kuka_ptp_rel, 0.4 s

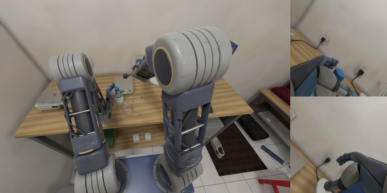R joints -21 12 -6 123 -140 25 151, 739 -40 250, 50 -3 -87, 86 -5 50, 61, tips 13 3 104, 20 76 105, 5 76 105, -9 34 56. L joints 11 43 2 139 -22 -92 89, 698 112 143, 65 -76 2, -76 -65 1, 81, tips 13 11 103, 17 -89 104, 4 -90 105, -11 -89 102. Torso joints 530. Camera 140 -9 659, 66 -8 -75, -12 -99 0

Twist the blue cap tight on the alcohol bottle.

R: GRIP(61.0)
L: PTP_REL {A1 3.13, A2 -10.70, A3 -1.23, A4 0.66, A5 -4.22, A6 8.70, A7 5.25}
